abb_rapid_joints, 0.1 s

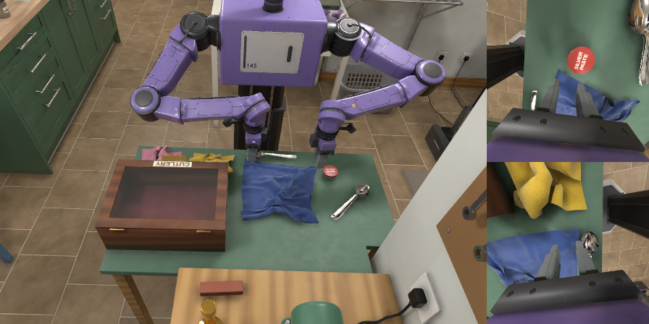R joints 58 34 95 128 -80 -117 40, 309 -52 63, 0 0 -100, -100 1 0, 32. L joints 69 64 87 136 -82 -98 18, 335 184 67, 1 0 -100, 100 7 1, 34. Torso joints 834. Base. Camera 1150 -117 931, -68 3 -73, 0 100 4
T_ROB_R: MoveAbsJ [57.8,34.5,95.1,127.8,-79.7,-117.3,40.5], vmax, fine, tool0;
T_ROB_R: g_MoveTo 32.1;
T_ROB_L: MoveAbsJ [69.1,63.7,87.4,135.6,-82.2,-98.2,17.8], vmax, fine, tool0;
T_ROB_L: g_MoveTo 33.8;
Set_torso [834.3];
Set_base [0.0,0.0,0.0];

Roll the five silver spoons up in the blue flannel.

T_ROB_R: MoveAbsJ [56.9,35.0,95.3,127.3,-81.2,-116.4,38.9], vmax, fine, tool0;
T_ROB_L: MoveAbsJ [67.9,62.7,85.9,137.2,-85.0,-97.9,16.3], vmax, fine, tool0;
